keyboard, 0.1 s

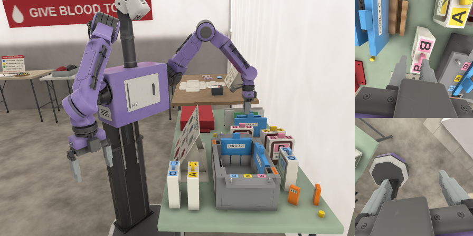R -279 401 636, 0 100 0, -69 0 -72, 94. L 373 474 1296, 0 100 0, -7 -1 -100, 29. Base. Camera 724, -2 36 93, 100 5 0

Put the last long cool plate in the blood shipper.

L> d10 f2 w21
